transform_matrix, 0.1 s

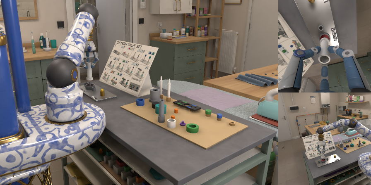R 382 487 152, 1 1 -100, -66 75 0, 22, tips 0 -19 146, 16 9 147, -16 10 146. Base. Camera -250 -947 503, 54 78 -32, 82 -57 0
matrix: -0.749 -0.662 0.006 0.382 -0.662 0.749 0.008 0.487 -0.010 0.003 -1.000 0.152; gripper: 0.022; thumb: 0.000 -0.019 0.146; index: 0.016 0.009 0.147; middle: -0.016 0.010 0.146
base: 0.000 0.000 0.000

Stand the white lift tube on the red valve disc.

matrix: -0.749 -0.662 0.006 0.382 -0.662 0.749 0.009 0.487 -0.010 0.003 -1.000 0.150; gripper: 0.007; thumb: 0.000 -0.007 0.141; index: 0.000 0.000 0.138; middle: 0.000 0.001 0.137
